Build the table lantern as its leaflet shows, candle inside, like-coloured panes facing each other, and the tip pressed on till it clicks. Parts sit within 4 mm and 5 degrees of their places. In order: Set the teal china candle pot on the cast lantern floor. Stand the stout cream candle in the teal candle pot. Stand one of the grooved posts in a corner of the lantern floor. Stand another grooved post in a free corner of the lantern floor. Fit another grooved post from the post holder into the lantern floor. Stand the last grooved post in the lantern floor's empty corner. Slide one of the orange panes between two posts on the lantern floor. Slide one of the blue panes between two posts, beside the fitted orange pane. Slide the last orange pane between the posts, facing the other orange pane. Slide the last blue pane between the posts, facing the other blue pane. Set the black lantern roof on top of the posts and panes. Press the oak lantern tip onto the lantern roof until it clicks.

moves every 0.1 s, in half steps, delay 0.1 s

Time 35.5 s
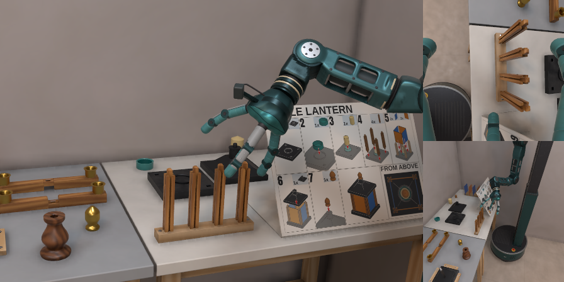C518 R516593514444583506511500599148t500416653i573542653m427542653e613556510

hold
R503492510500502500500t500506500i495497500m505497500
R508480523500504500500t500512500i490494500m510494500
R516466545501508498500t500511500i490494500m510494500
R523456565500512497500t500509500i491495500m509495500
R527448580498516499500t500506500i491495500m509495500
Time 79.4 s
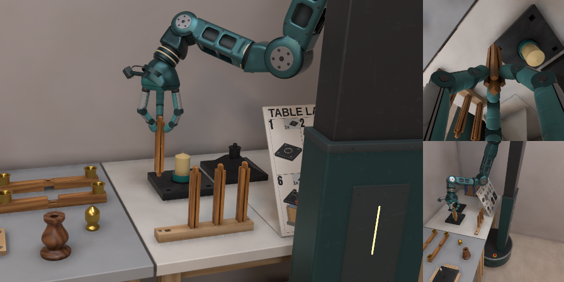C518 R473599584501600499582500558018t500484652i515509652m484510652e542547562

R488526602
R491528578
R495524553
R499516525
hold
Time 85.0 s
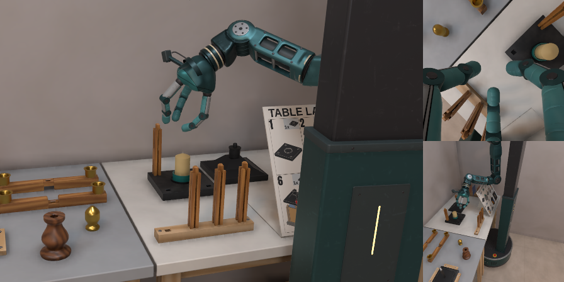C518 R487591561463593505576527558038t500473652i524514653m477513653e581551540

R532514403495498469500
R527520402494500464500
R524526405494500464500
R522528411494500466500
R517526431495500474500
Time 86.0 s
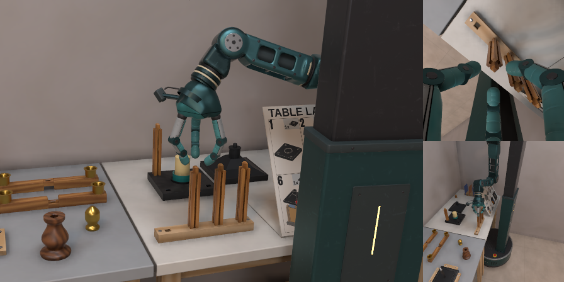C518 R497600530500600500581500558038t500473652i524514653m477513653e577552547

R501516503
R501534503
R501542503
R502542501
R502536501
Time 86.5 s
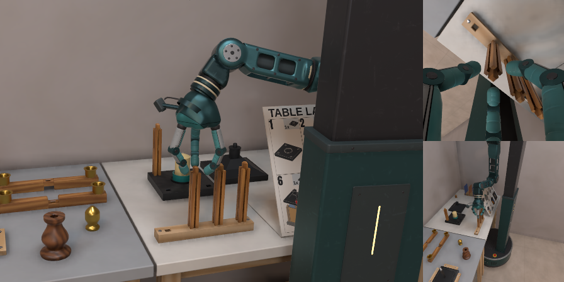C518 R498607530500600500581500558038t500473652i524514653m477513653e577552547

R500526500
R500514500
hold
hold
Rt500503500i497498500m503498500
Rt500505500i495497500m505497500
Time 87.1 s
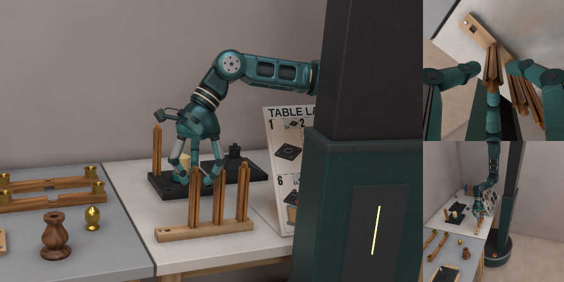C518 R498611530500600500581500558038t500473652i524514653m477513653e578552547

Rt500505500
Rt500505500i495497500m505497500
Rt500505500i495497500m505497500
Rt500505500i495497500m505497500
Rt500505500i495497500m505497500
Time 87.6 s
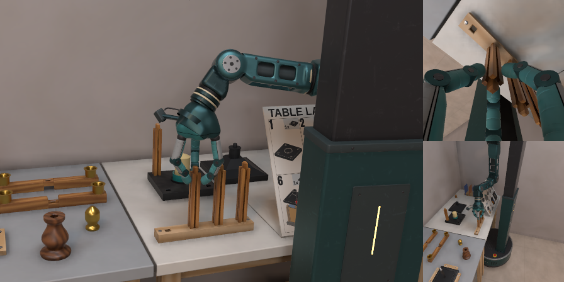C518 R498611530500600500581500558022t500481653i517510653m484509653e578552547

Rt500501500i498499499m502499499
Rt500504497i494497496m507496496
Rt500506497i492495495m509495495
hold
Ri493496497
hold
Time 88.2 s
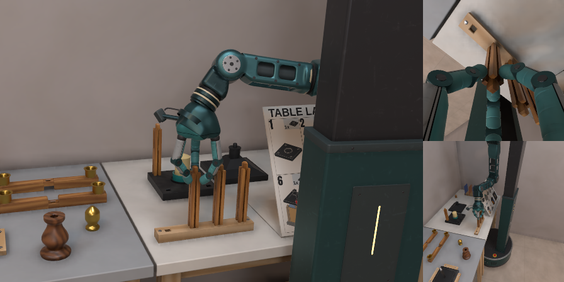C518 R498611530500600500581500558019t500482652i515509652m485509653e578552547

hold
R500480500
R499460502
R494444518
R491438539
R492448569
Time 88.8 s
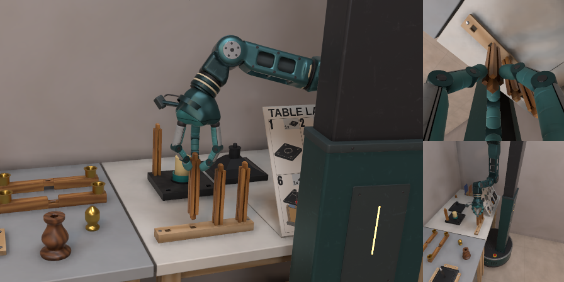C518 R497601534500600500581500558018t500482652i515509652m485509653e577552546

R496466593
R505480605
R516488607
R523494607
R528500605
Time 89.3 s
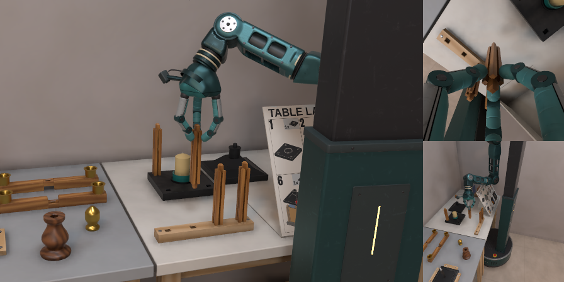C518 R499595560499600499581501558018t500482652i515509652m485509653e572553544

R530504606
R527506607
R522510608
R513514608
R501518608
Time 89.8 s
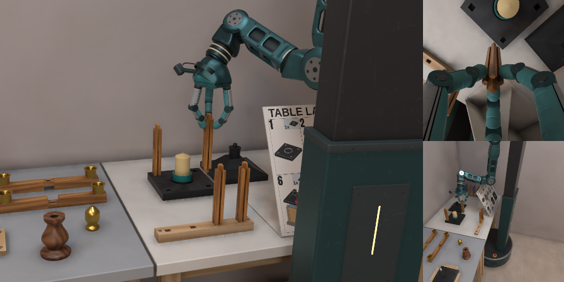C518 R505597588499600499581501558018t500482652i515509652m485509653e563552551

R489522605
R473528598
R462530587
R467528564
R474524540
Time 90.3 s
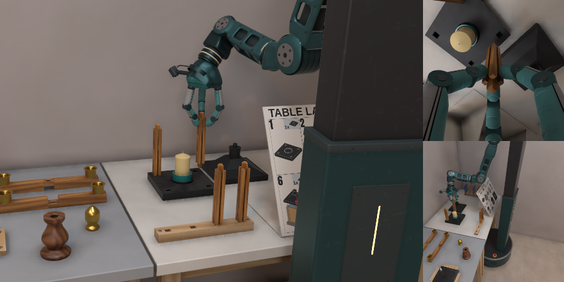C518 R498604612500600499581500558018t500482652i515509652m485509653e551548569

R487516518
hold
R501498498500498500500
hold
R500500500500500500500
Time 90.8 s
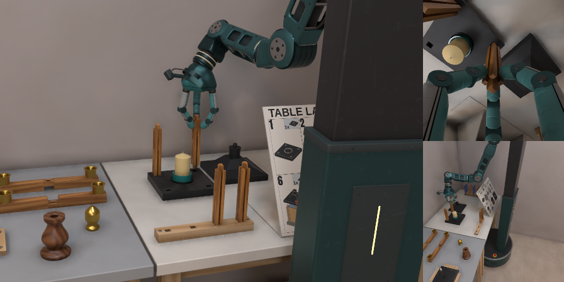C518 R496606614500600500581500559018t500482652i515509652m485509653e549547572

hold
R500504500
R500508500499500502500
R500510500
R500510500
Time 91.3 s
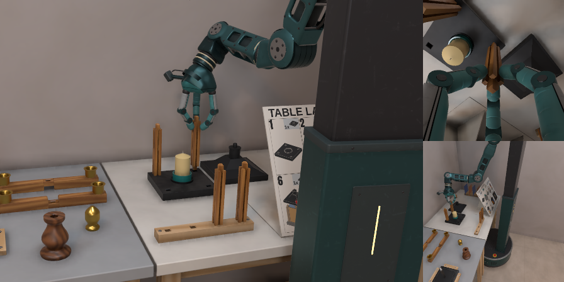C518 R496607614499600499581501559018t500482652i515509652m485509653e549547572

R500510500
R500510500
R500510500
R500510500
R500510500
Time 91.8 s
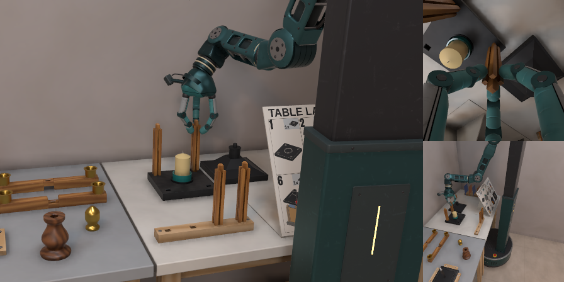C518 R496610614499600499581501559018t500482652i515509652m485509653e549546572

R500508500i494496497m508494496
R500504500m507494496
R501504498m507494496
Rm507494496
Rm507494496
R500500500t500506497m507494496
Rm507494496
Rm507494496
Rm507494496
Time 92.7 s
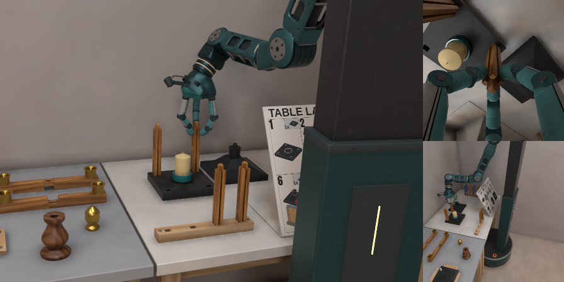C518 R496611615499600499581501559021t500481652i516509653m483510653e549546572

Rt500505498i495497498m506495497
Rt500502499i498499499m503498499
Rt500499500i501500500m499500500
Rt500499500
Rt500498500i501501500m499501500
Rt500498500i502501500m498501500
Rt500496500i504502500m496502500
Rt500498500i504502500
Rt500498500
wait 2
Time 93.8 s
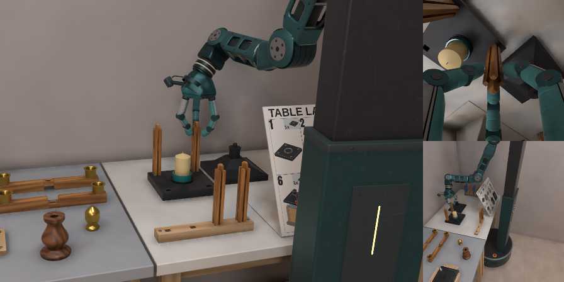C518 R496611614499600499581501559030t500477652i520512653m480512653e549546572

hold
R500482500
R501462498
R500446496
R503442488501500503500t500497500i502501500m498501499
R505450461506500510500t500496500i503502500m497502499
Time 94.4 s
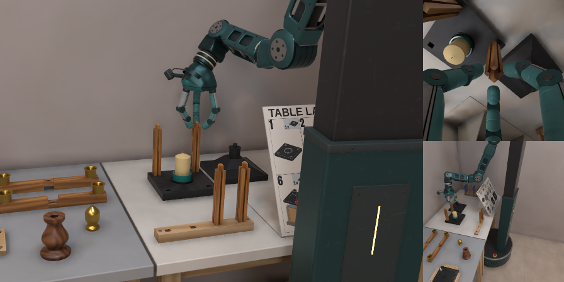C518 R496603614499600500581501558031t500476652i521512653m479512653e550547570

R507462430510500518500
R510476404512500523500m498501500
R514484394514500524500
R517490392511500521500
R519492393505500515500
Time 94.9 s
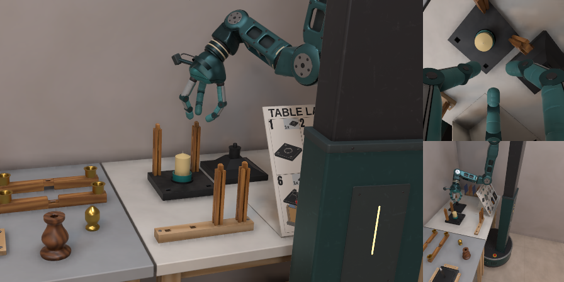C518 R499594593482598510580509559037t500473652i523514653m477513652e567553546

R522496397498500503500
R522500399492500490500
R522504399489500484500
R523508398490500482500
R522510397490500482500
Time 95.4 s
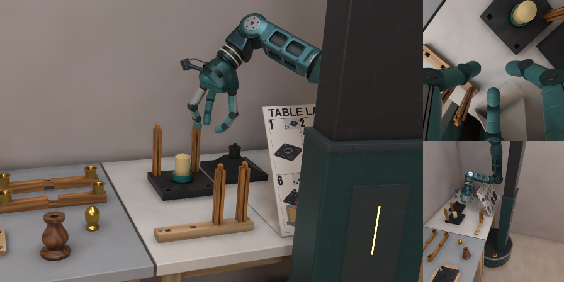C518 R505594566486599506581508558038t500473652i523514653m477514652e583551537

R519512397490500485500
R517514401494500487500
R516516407495500488500
R512518425495500492500
R508518451496500495500
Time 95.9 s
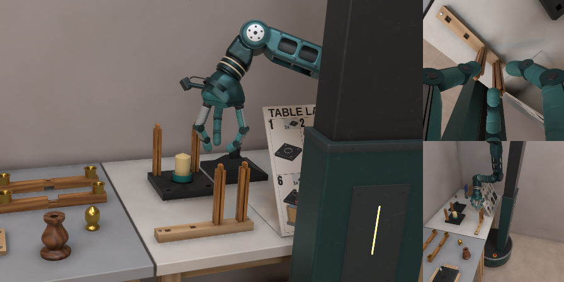C518 R510598540499600501581500558038t500473652i523514653m477514652e590550545

R505510475
R501502491
hold
hold
R502518501
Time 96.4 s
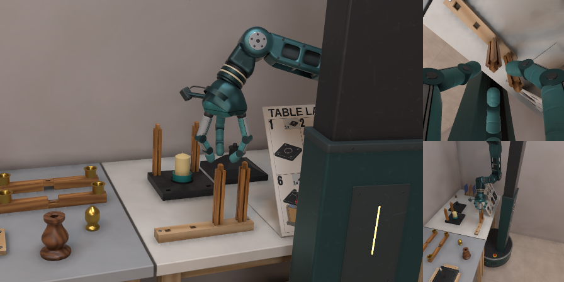C518 R511600535500600500581500558038t500473652i523514653m477514652e591550546

R502536501
R500542500
R500540500
R500534500
R500528500
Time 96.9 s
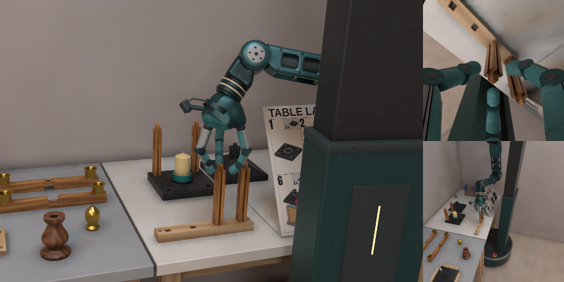C518 R511609535500600500581500558038t500473652i523514653m477514652e591549546

R500516500
hold
hold
Rt500503500i497498500m502499500
Rt500505500i495497500m504498500
hold
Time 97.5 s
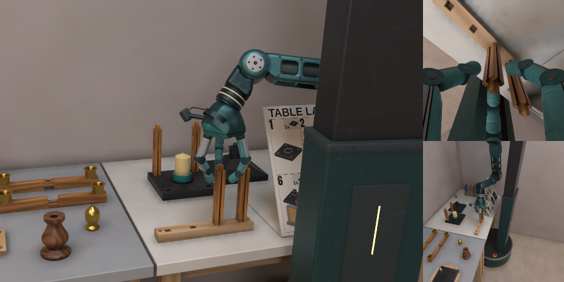C518 R511611535500600500581500558035t500474652i522513653m477513652e591549546

Rt500505500i495497500m504498500
Rt500505500i495497500m504498500
Rt500505500i495497500m504498500
Rt500505500i495497499m504498500
Rt500502500i497498499m504498500
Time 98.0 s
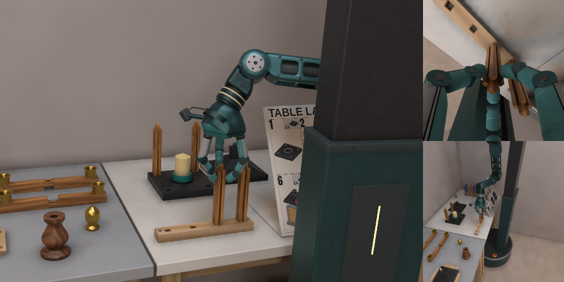C518 R511611535500600500581500558020t500482653i515509653m483510653e591549546

Rt500502498i495497497m503498498
Rt500505497i492495496m507496496
hold
Ri493496497
hold
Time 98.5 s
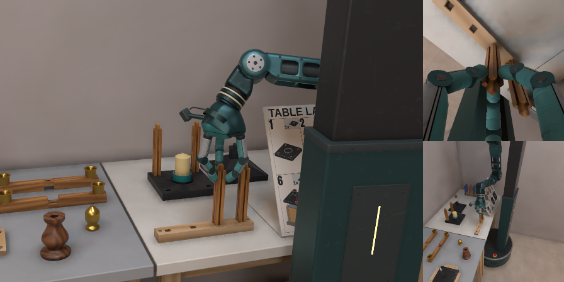C518 R511611535500600500581500558018t500482652i514508652m484509652e591549546

hold
R500480500
R498460503
R487452513
R474452529
R455458552
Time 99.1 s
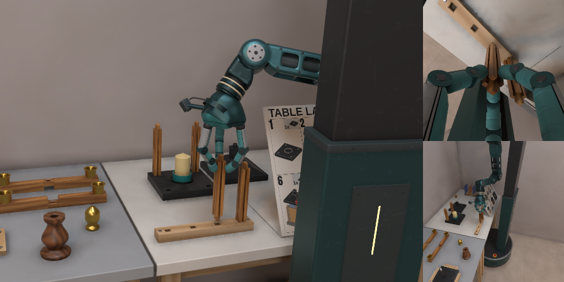C518 R510604537500600500581500558018t500482652i514508652m484509652e589550545

R440466574
R433480586
R435492590500498500500
R441506593
R443516592
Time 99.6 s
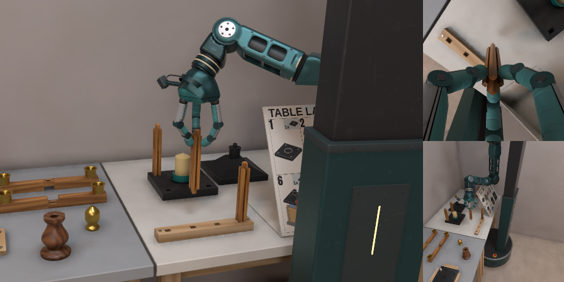C518 R494598557500600499581501559018t500482652i514508652m484509652e567553546

R447524590
R451528583
R461530563
R474526540
R489514519
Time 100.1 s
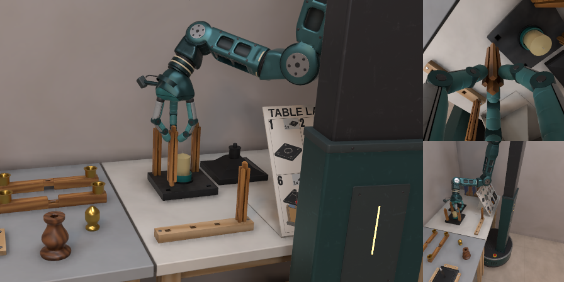C518 R481605577500600499581500559018t500482652i514508652m484509652e552551555

R497504505
hold
hold
R500502500503500499500
R499506502
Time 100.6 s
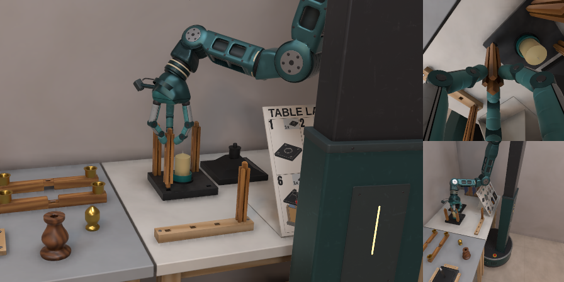C518 R480606579500600500581500559018t500482652i514508652m484509652e551550556

R500510500501500498500
R500510500
R500510500
R500510500
R500510500
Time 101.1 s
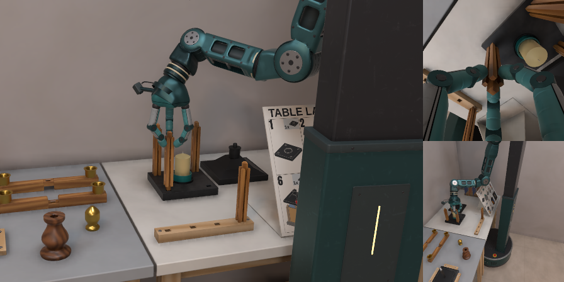C518 R480609579501600501581499559018t500482652i514508652m484509652e551550556

R500510500
R501510498
R501510498
R500508500i494496497m506495497
Rm506495497
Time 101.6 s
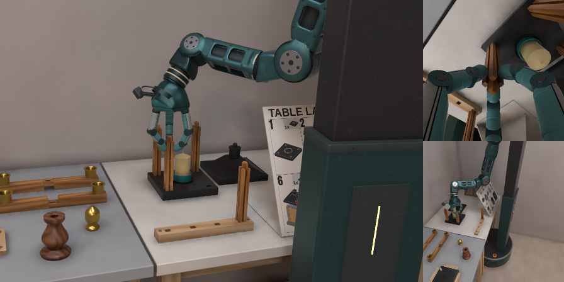C518 R480611579501600501581499559018t500483652i514508652m484509652e551550556

Ri494496497m506495497
Ri494496497m506495497
Ri494496497m506495497
Rt500502499i497498498m503498498
Rt500499500i500500501m501500500
Ri501500500m499500500
Rt500498500i501501500m499501500
Rt500498500i502501499m498501500
Rt500497500i503502500m498501500
Rm497502500
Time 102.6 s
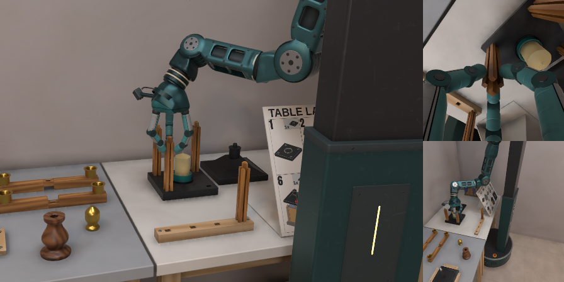C518 R480612579501600501581499559023t500480652i516509652m482511652e551550556

Rt500498500i504502500m499501500
Rt500498500
hold
hold
Rm499500500
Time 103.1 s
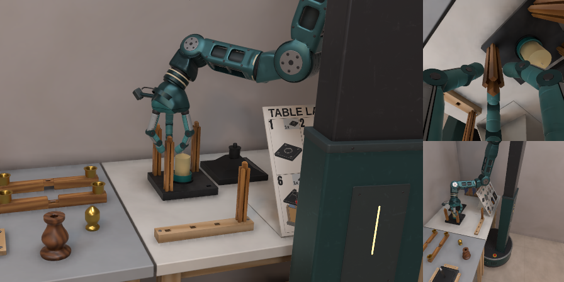C518 R480612579501600501581499559030t500477652i520512652m480512652e551550556

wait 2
R500478500
R503456499
R505442496502500501500
R511442490501500503500t500496500i503502500m497502500
R533448471503498511500
